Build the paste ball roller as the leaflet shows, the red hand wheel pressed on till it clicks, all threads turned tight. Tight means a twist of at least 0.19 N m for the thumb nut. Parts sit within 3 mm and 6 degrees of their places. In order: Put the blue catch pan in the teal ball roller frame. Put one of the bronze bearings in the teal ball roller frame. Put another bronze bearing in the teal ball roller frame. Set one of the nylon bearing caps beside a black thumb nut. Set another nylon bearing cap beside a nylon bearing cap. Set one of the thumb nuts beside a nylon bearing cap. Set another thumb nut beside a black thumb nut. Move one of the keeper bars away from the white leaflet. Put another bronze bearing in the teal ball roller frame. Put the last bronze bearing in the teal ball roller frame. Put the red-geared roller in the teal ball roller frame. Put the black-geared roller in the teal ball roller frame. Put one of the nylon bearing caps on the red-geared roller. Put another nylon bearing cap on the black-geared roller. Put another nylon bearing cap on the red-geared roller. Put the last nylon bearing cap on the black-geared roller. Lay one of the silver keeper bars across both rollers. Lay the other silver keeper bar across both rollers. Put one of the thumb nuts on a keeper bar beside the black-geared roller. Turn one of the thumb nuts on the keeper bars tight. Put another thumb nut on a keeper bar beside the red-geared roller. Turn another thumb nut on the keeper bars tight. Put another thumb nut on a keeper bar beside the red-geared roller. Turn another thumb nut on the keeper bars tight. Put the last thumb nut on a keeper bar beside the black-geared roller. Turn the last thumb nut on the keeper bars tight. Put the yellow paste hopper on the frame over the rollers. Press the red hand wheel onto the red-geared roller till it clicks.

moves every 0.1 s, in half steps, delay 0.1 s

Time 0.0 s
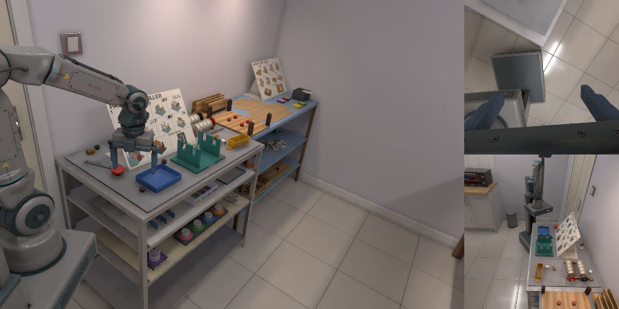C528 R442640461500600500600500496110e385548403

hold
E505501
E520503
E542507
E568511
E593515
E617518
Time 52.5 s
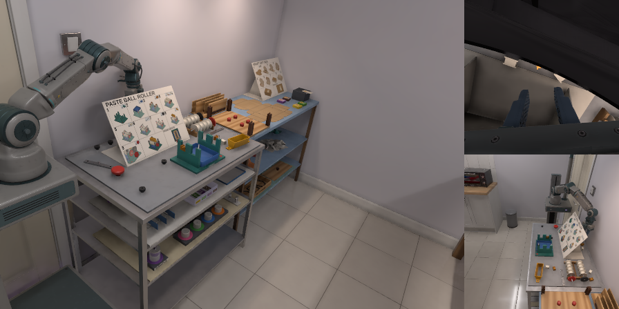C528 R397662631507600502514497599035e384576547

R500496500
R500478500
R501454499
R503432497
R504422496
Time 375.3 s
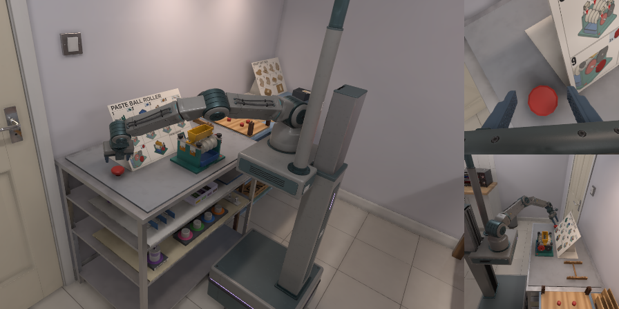C528 R402680538474581553590500544071e499599519

R500504503500498500500
hold
R500500500
hold
hold
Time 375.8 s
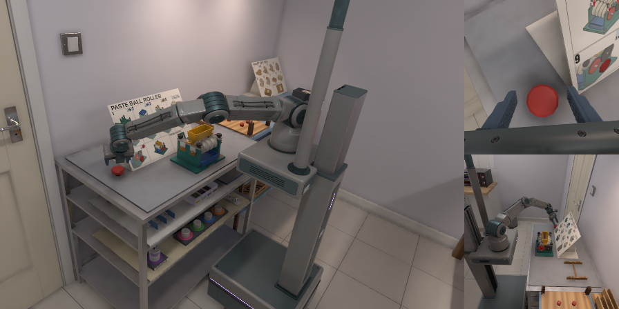C528 R402682538474581553589500545071e499601518

R501516501
R500532500
R499544501
R497544500
R500538500
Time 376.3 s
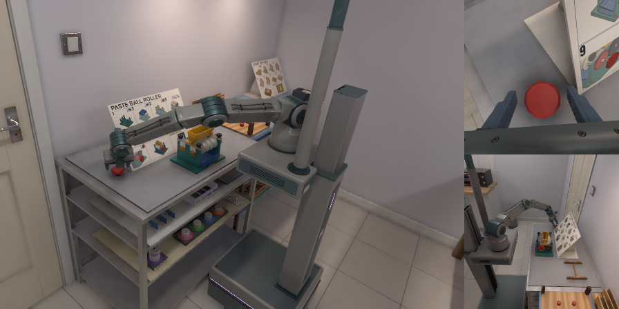C528 R402688538474581553589500545071e498606519

R500526500
hold
hold
R500500500
R500500500500500500460
R500500500500500500460
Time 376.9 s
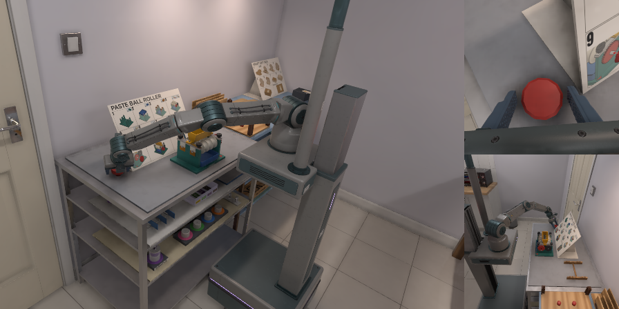C528 R402693538474581553589500545071e497610520

R501500501500500500460
R500500500500500500490
R500492500500500500490
R500478500500500500490
R500464500
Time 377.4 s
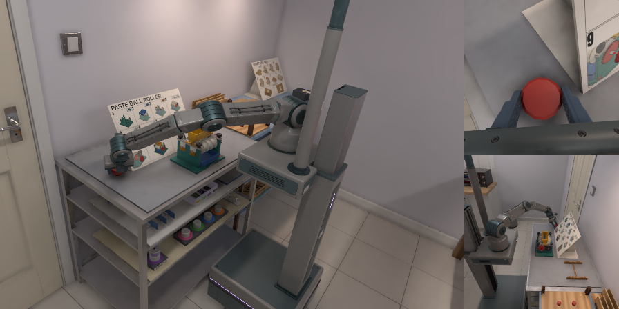C528 R402692538474581553589500545054e497610520

R500460500
R500470500
R501486501
hold
hold
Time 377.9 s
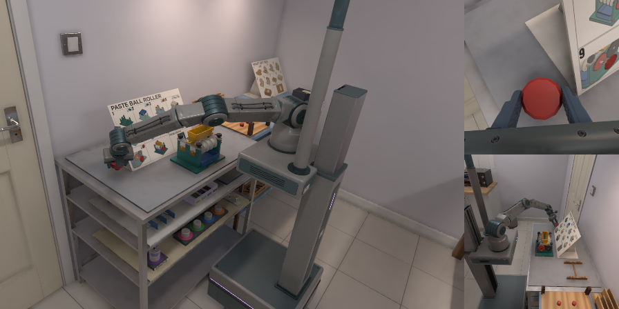C528 R402685538474581553589500545054e498605519

hold
R501474499494502503500
R500446497489506506500
R498408496479510510500
R500388494473512511500
R500372494469512512500
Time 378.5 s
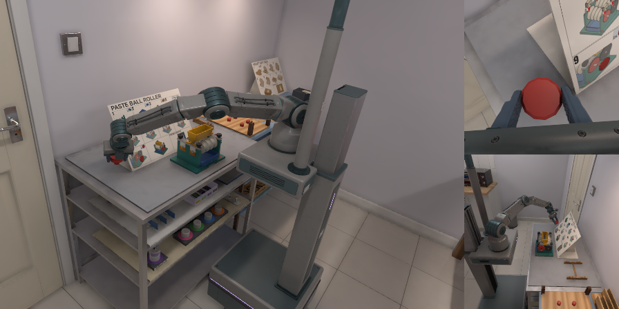C528 R402676538472584547591507541054e499594519

R504370498468514511500
R522378512464516512500
R542394529464516512500e556372539
R573428547464516512500e569372546
R592466563466514509500e571382559
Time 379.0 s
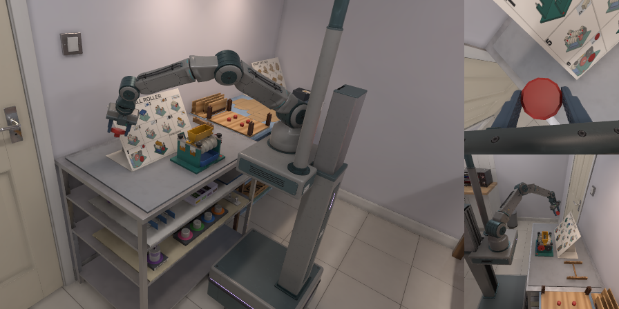C528 R406645539467591525593527524054e509563528

R604496573469514507500
R605506578472512504500
R607510576472512504500
R607510576472512504500
R607510576472512501500
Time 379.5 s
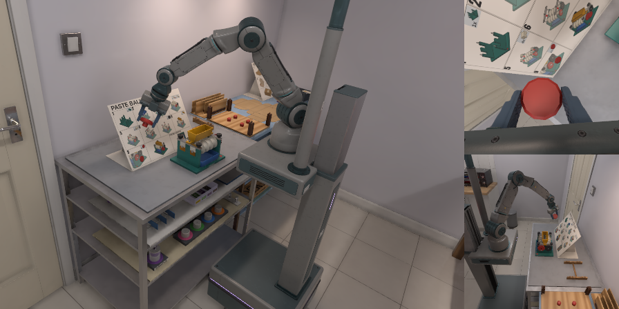C528 R432642557462592503592538504054e526537547

R607508573472512501500
R605508575472512501500
R605508575472512501500
R607508576470512499500
R605508575470510499500
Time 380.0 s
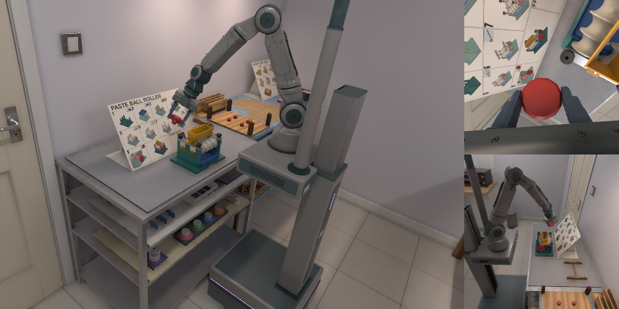C528 R459644576459590484591539484054e542527573

R604508576472510501500
R604508576472510501500
R605506578472510498500
R605506575470510497500e515506542
R604512574470510497500
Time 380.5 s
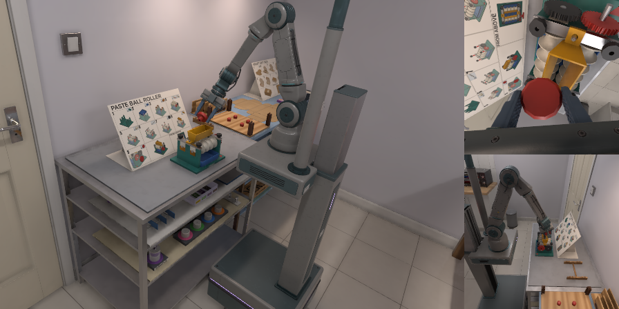C528 R487646595456583466588532466054e553524586

R598520571470510497500
R579530559472508495500
R558538541474508495500
R536546523477506495500
R523548514480506498500
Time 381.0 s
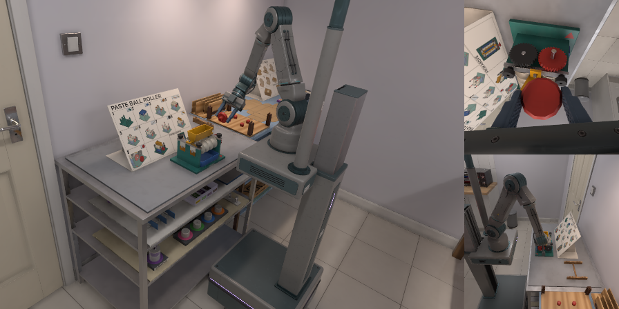C528 R509651610455573449585519451054e553530603

R512552508482504496500
R506554503484504496500
R501556499484504496500
R500554497484506496500
R500554497484504496500
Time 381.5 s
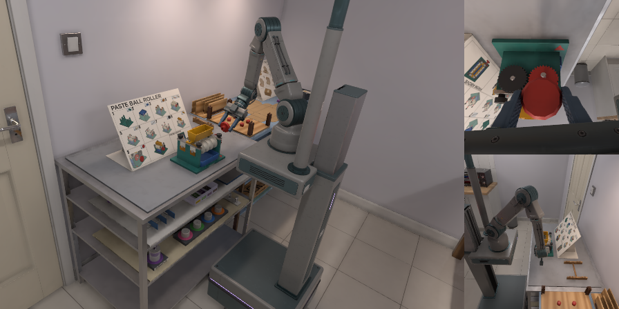C528 R512666612454565439583507445054e544546622

R500552497486504498500
R499538499489502497500
R499522499493502499500
R498508496
R497502494
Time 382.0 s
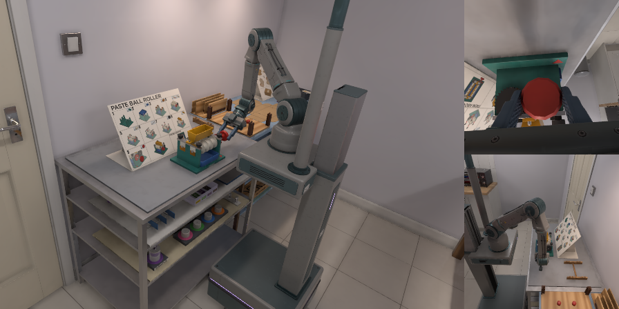C528 R512676611454559434582500443054e541556630

hold
hold
hold
hold
R498500496
R497500492
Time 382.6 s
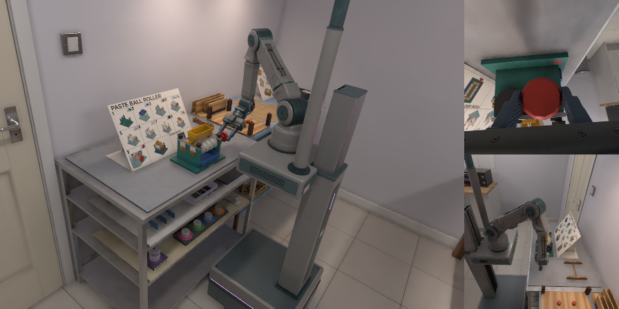C528 R511676611454559434582500442054e541556630

R495500490
R493500490
R493500490
R493500490
R494498492
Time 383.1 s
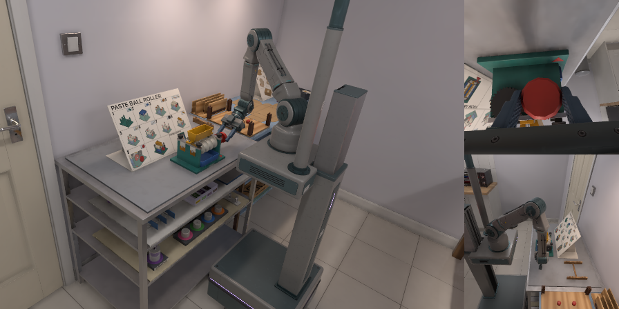C528 R510676608454559434582500442054e540555629

R493500487
R493500487
R493500490
R493500490
R493500490
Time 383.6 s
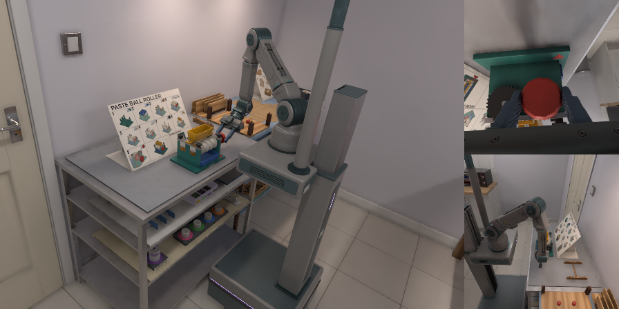C528 R508676606454559434582500442054e540555628

R493500490
R493500487
R493500487
hold
hold
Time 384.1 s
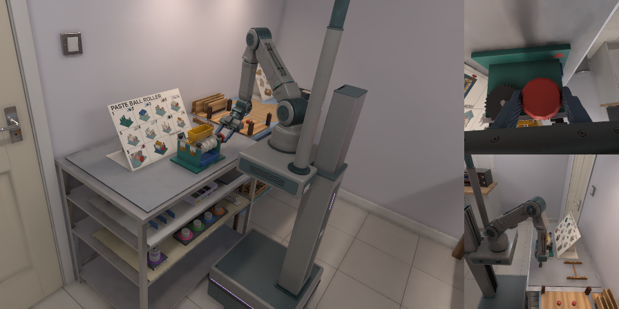C528 R507676605454559434582500442054e539555627

hold
R496500493
R499500499
R501500501
R504500504
R507500510
R510500512
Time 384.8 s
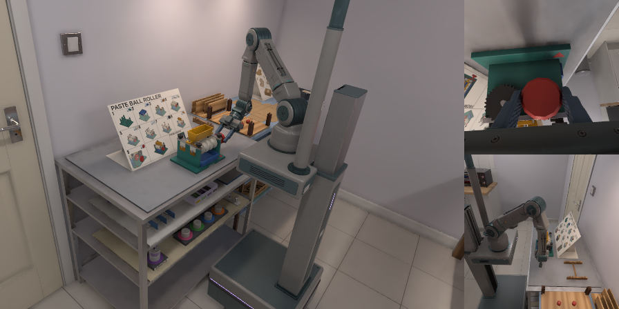C528 R508676605454559434582500443054e539555628

R509500511
R504500507
hold
hold
R499500499
R496500493
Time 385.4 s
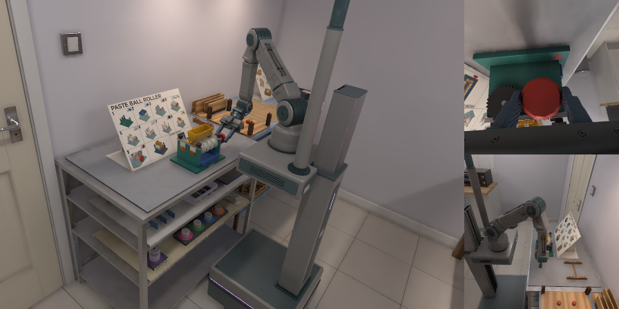C528 R508676606454559434582500443054e540555628

R494500492
R494500492
hold
hold
R499500499500500500514
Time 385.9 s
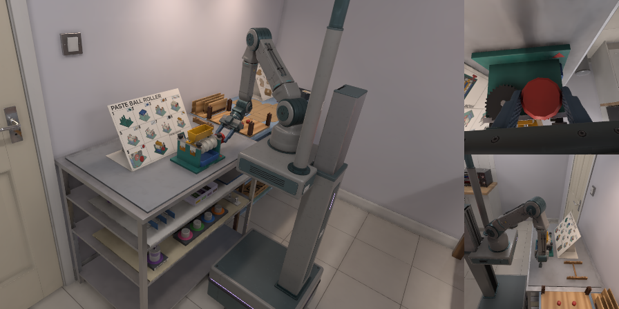C528 R508676605454559434582500442054e539555628

hold
hold
hold
R503498503
R509490514
R519476526
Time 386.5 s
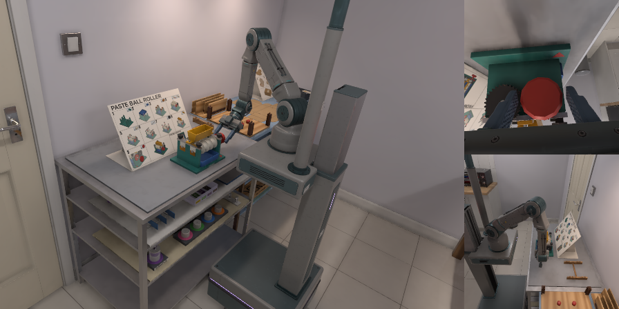C528 R508676605454559434582500443068e539555628

R522446532
R523420530
R519402524
R513398518
R507416513
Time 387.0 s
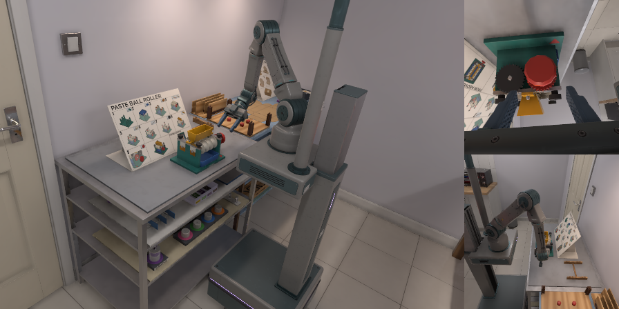C528 R513660612454559434582500442068e547543620

R506440508
R502470504
hold
R500500500
hold
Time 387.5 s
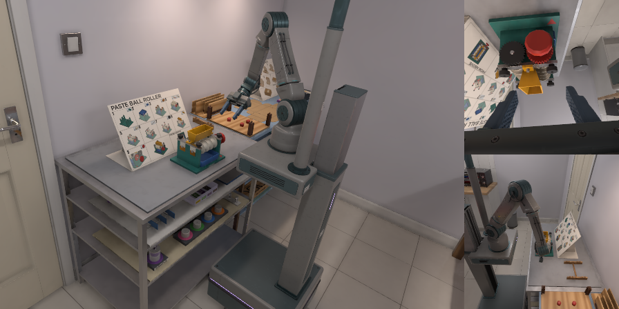C528 R514647614454559434582500442068e553535612

hold
hold
hold
hold
hold
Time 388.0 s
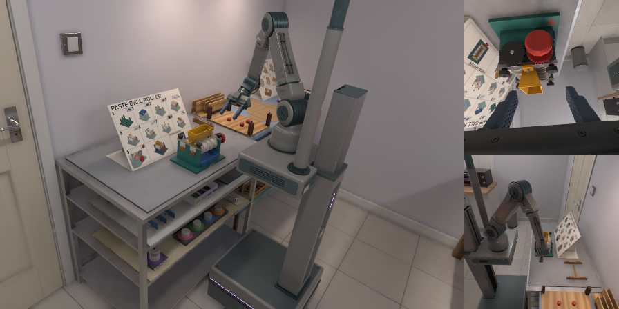C528 R514647614454559434582500442068e553535612

hold
hold
hold
hold
hold
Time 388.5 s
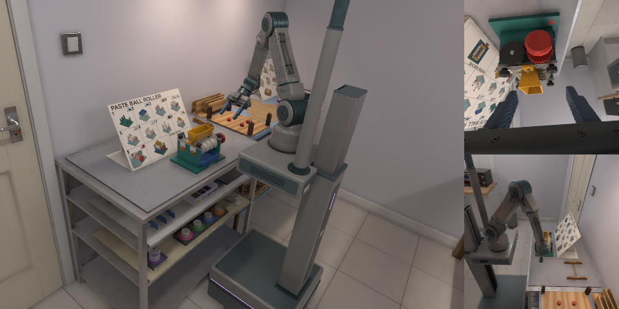C528 R514647614454559434582500442068e553535612

done
